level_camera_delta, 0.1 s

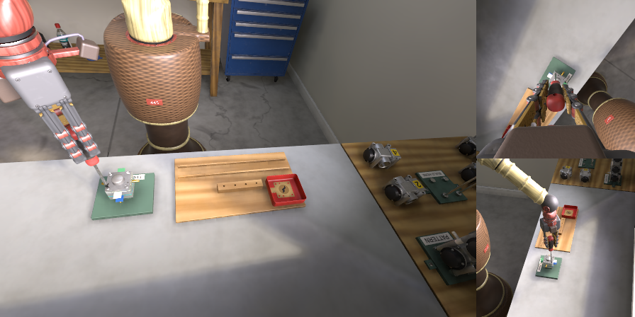R -262 351 287, 1 100 1, -70 0 71, 30. Camera 601, 10 77 63, 99 -13 0

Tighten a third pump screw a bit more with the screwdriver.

R501490500500449500491
